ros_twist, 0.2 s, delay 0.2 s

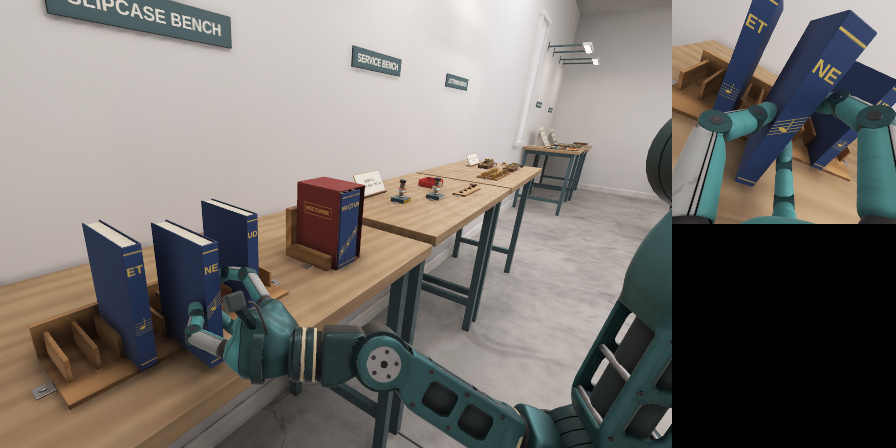R 600 -7 107, 92 -39 1, -39 -92 0, 42, tips 0 -16 153, 32 18 153, -30 18 153. Base. Camera 336 354 377, 23 -92 -32, -97 -26 5

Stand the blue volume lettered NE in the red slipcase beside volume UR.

twist: {linear: {x: -0.185, y: -0.068, z: -0.006}, angular: {x: 0.00, y: 0.00, z: 0.00}}
gripper: {position: 0.027}
thumb: {thumb_x: 0.000, thumb_y: 0.000, thumb_z: 0.000}
index: {index_x: 0.000, index_y: 0.000, index_z: 0.000}
middle: {middle_x: 0.000, middle_y: 0.000, middle_z: 0.000}
cmd_vel: {linear: {x: 0.000, y: 0.000}, angular: {z: 0.00}}
